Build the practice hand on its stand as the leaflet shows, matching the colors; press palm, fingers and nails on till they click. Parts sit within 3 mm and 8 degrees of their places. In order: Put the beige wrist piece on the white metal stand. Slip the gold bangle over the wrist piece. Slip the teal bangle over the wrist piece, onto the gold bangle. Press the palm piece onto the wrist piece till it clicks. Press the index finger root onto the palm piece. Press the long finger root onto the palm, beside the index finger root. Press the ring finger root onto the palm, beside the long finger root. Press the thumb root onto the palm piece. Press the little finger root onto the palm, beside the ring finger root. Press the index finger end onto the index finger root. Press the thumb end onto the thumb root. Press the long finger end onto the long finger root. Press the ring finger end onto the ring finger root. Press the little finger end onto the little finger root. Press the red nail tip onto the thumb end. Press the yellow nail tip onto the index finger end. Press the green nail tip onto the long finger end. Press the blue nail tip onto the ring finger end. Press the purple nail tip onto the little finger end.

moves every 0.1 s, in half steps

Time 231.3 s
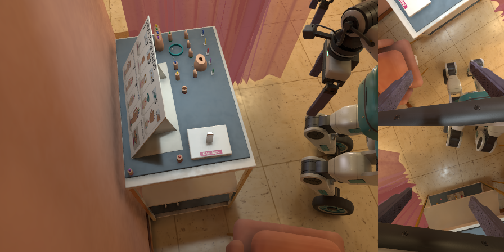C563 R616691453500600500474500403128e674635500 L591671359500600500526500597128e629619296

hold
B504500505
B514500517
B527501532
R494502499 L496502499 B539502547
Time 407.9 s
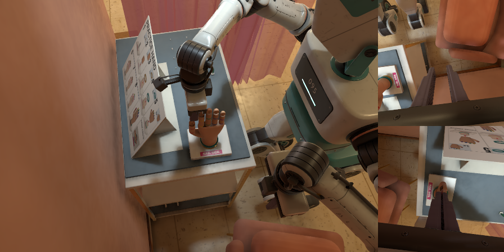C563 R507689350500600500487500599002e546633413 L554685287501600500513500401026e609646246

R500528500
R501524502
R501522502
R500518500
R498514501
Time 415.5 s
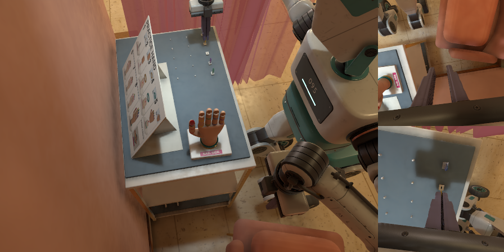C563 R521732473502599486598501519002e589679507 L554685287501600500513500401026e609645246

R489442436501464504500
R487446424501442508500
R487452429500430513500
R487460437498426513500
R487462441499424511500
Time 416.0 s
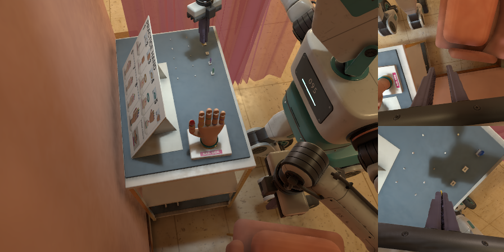C563 R518718454500599488574507567002e578668503 L554685287501600500513499401026e609645246

R485462442501422510500
R485462444502422512500
R487464443500422513500
R487464443502420512500e470462472
R485462444504420511500e468458467
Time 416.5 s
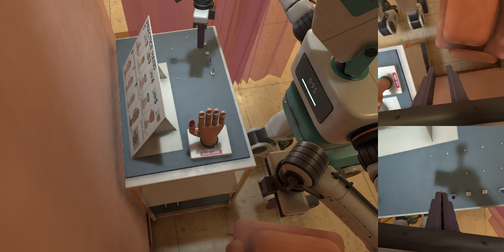C563 R514708438498600490507510599002e568657496 L554686287501600500513499401026e609645246

R485460444503422509500e467464465
R485462444503422509500e467468465
R487464443503422509500e468470462
R487464443503422509500
R487464443505422509500
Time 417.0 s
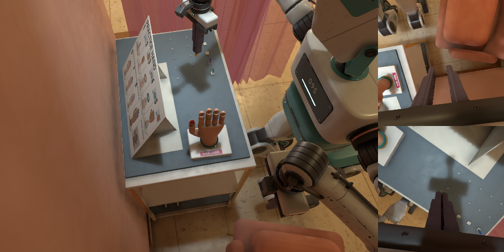C563 R510697422496600492436503577002e558648485 L554686287501600500513499401026e609646246

R487462443505420509500
R489464442505420509500
R489466442505422509500e475474451
R490466440507422508500
R492466439508422510500
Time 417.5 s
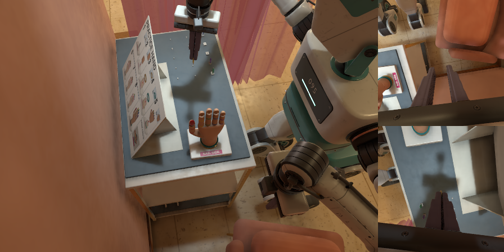C563 R507687406493600494401494511002e550641471 L554685287501600500513499401026e609646246

R494470439507420508500
R494470439509420508500
R495472436509422508500
R499474435509422508500e486482439
R502478436510422505500e488484439
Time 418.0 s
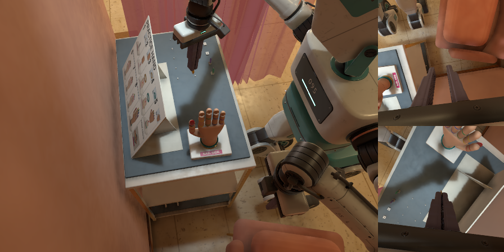C563 R506679388490599496422490439002e544637454 L554686287501600500513499401026e609646246

R504478435510422505500e488488439
R503482434510420505500e499480439
R506486430511422507500e504478437
R512488422511424507500e502486432
R514492417510430505500e500494424
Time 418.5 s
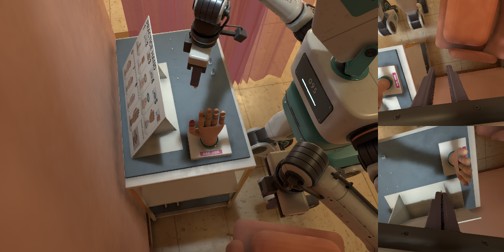C563 R508674369488599498486496401002e543633435 L554685287501600500513499401026e609645246

R516498416507450502500e504498425
R520502422503470501500
R516506442501486502500
R509508465
R504506486
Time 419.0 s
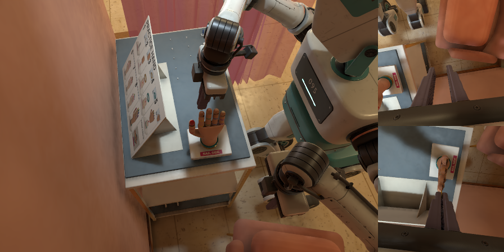C563 R512675351487599499513501401002e544633419 L554686287501600500513500401026e609645246

hold
hold
R502512499500498500500
R501524497
R500526500500498500500
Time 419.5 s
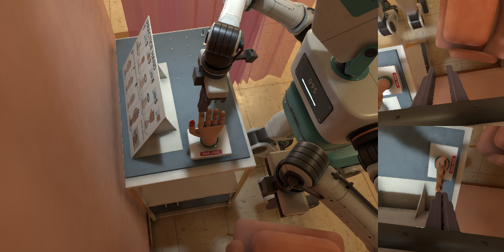C563 R512677351486599498513500401002e543634420 L554685287501600500513500401026e609645246

R499524503
R501522502
R500520500
R500516500
R500512500
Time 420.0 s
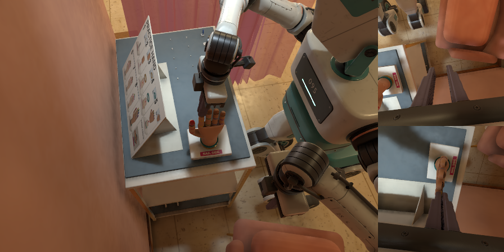C563 R512683351487599498514500401002e542636422 L554686287501600500513500401026e609645246

hold
hold
hold
R500510500
R500514500
R500518500
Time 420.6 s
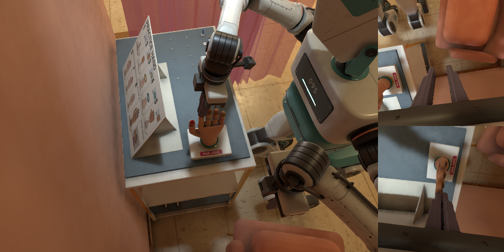C563 R512683351486599498514500401002e541636422 L554685287501600500513500401026e609645246

R500522500
R500522500
R500520500
R500514500
R500506500
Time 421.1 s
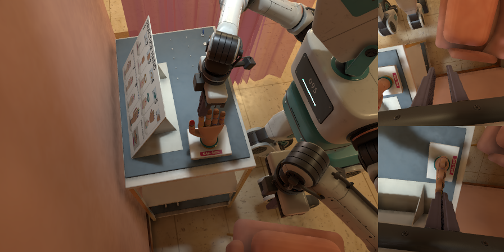C563 R512684351486599498514500401002e541636423 L554686287501600500513500401026e609646246

R500500500
R500496500
hold
hold
R500496500500500500513
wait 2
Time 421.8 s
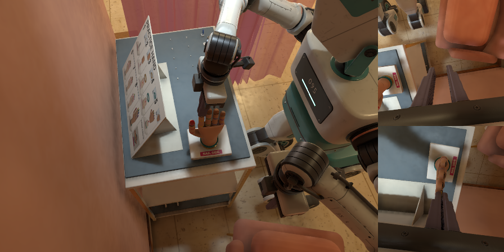C563 R512683351487599498514500401002e541636422 L554685287501600500513500401026e609645246

hold
hold
hold
R500496500
R500484500
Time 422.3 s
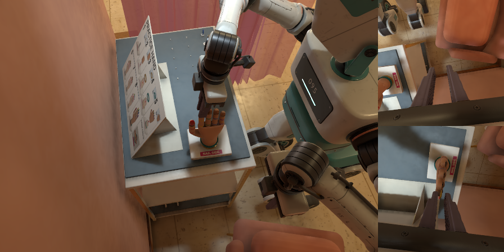C563 R512682351487599498514500401015e542636422 L554685287501600500513500401026e609645246

R503472514500502500500
R507466540500504500500
R513478570497514499500
R517504589495530497500
R518526597496544495509e505504602
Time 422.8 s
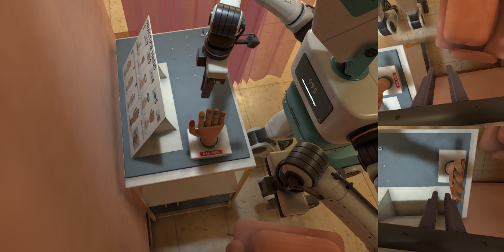C563 R515678367487599498497497400015e542634435 L554685287501600500513500401026e609646246

R518542597496552493500
R519552595496556493500
R518560591496556493500
R517562587497554492500
R516564585497554492500e522530579
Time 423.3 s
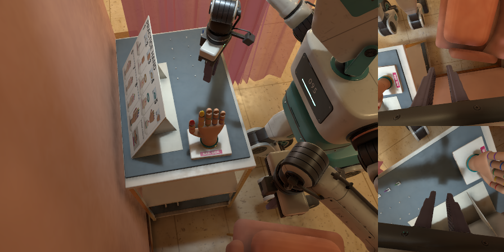C563 R520694393492600499447495415024e546640462 L554685287501600500513500401026e609646246

R515566583497556492500e528532577
R515568582497556492500e531536574
R515568582498554494500
R515568582500554494500
R515570582500554494500
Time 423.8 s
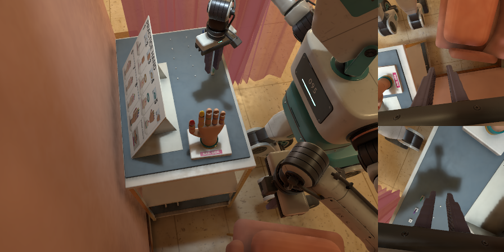C563 R524713416497600499411497454024e555651483 L554685287501600500513500401026e609646246

R515570582500552494500
R515564577501542496500
R512556568501528497500
R509544552502514499500
R504530532502504499500
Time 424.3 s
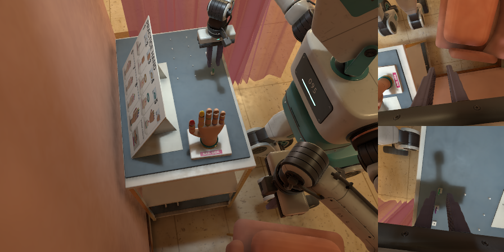C563 R528728434500600499402500482024e567665497 L554685287501600500513500401026e609646246

R501516516
R500506506
hold
hold
R500506500500502500500
R501516502
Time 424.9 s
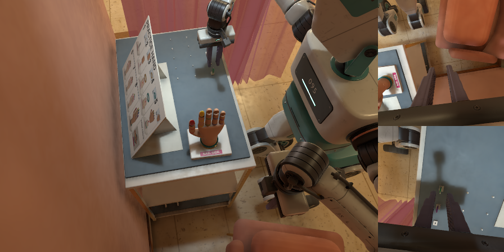C563 R528730435500600500402500482024e569666498 L554686287501600500513500401026e609646246

R501528502
R500532500
R500528500
R500520500e499494498
R500508500e499494498
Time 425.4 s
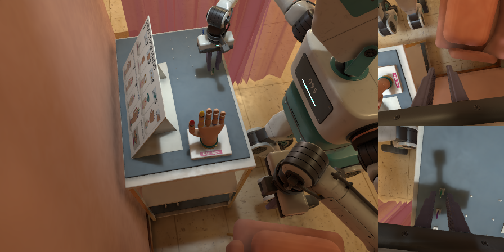C563 R528738435500600500402500482024e569667498 L554685287501600500513500401026e609646246

hold
hold
R500500500500500500476
hold
hold
hold
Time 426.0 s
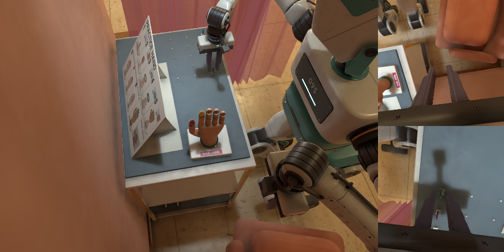C563 R528738435500600500402500482013e569667498 L554686287501600500513500401026e609645246

hold
hold
hold
hold
R499488498
R498474494
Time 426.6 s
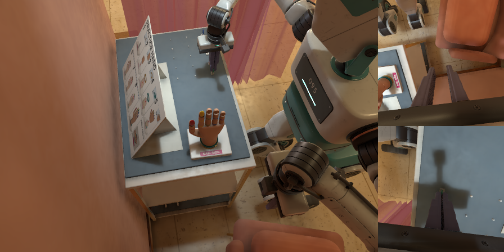C563 R528737435500600500402500482002e569667498 L554685287501600500513500401026e609645246

R496462476500504500500
R493454454500510500500
R490442434500522500500
R490432421500538500500
R490428415500550500500e451436434
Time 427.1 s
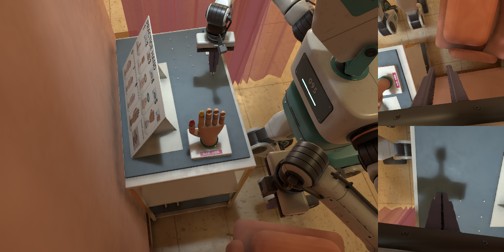C563 R526722421500600500400500500002e558657489 L554685287501600500513499401026e609645246

R490428415500556500500e459434429
R491428417498558501500e468438429
R491428417498560501500e476440428
R491426417498560501500
R492426418500558500500
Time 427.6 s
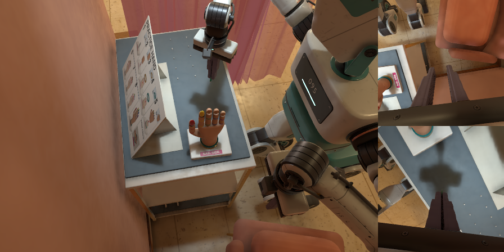C563 R523704400500600501413500548002e549640468 L554685287501600500513499401026e609646246

R494426418500558500500
R494426418498558501500
R493426416499558503500
R493428416501558502500
R494432413500558500500e518460401
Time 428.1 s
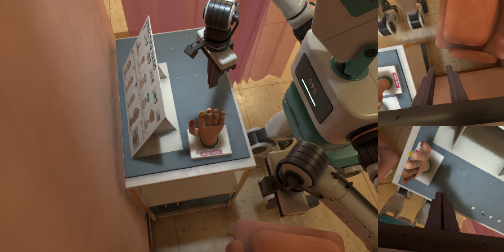C563 R521681374500600501457500590002e549626443 L554685287501600499513499401026e609646246

R494438411498554501500
R492454414499538503500
R490474421501522502500
R490498446500510500500
R493512473498504501500
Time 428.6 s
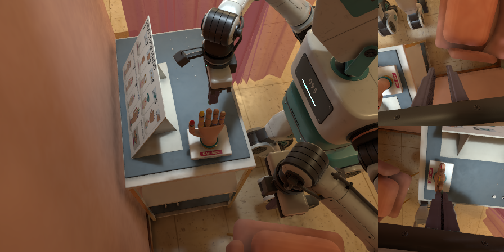C563 R520671353501600501487499599002e552624417 L554686287501600500513500401026e609645246

R495512491
hold
R500500500
hold
R500502500
R499512498
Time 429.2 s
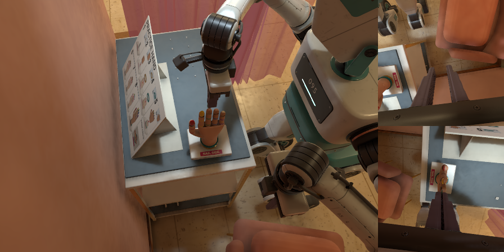C563 R519672352500600500488500599002e552624417 L554685287501600500513500401026e609646246

R501522497
R502526499
R501524502
R499522503
R501520502
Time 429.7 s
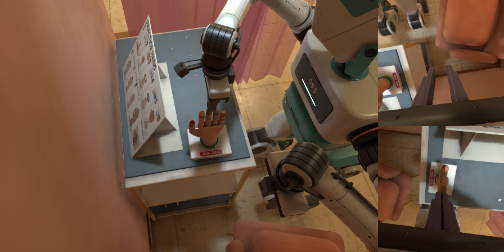C563 R519678352500600500488500599002e550625419 L554685287501600500513500401026e609646246

R500516500
R500512500
hold
hold
R498510501
R500512500
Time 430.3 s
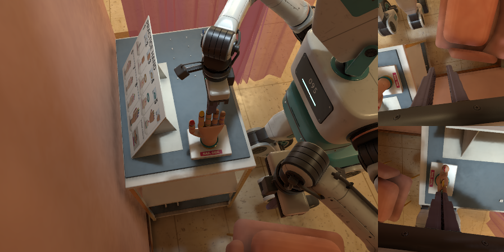C563 R519681352500600499488501599002e550626420 L554685287501600500513500401026e609645246

R500518500
R500522500502498499500
hold
R498520501
R498512501
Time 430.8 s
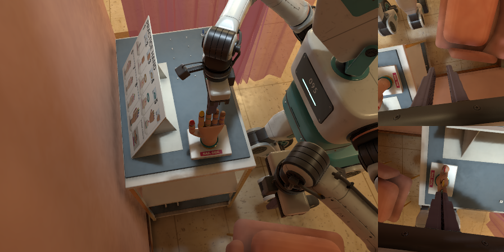C563 R520681352499600499488501599002e550626420 L554685287501600500513500401026e609646246

R498504501
R500500500
R500496500
hold
hold
